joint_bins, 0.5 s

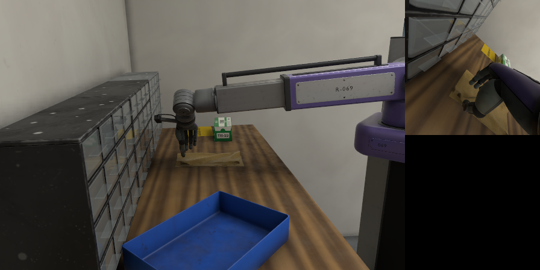R joints 54 85 175 -40 -80 87, 360 -625 60, -4 -4 -100, -71 -71 5, 40, tips 14 20 121, 21 75 123, 4 75 123, -12 76 119, -28 77 107. Torso joints 673. Camera 1093 163 423, -70 -66 -28, -68 73 -3

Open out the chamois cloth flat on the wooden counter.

141 129 85 132 135 117 108 128 128 128 128 128 128 128 128 128 128 128 128 128 128 128 128
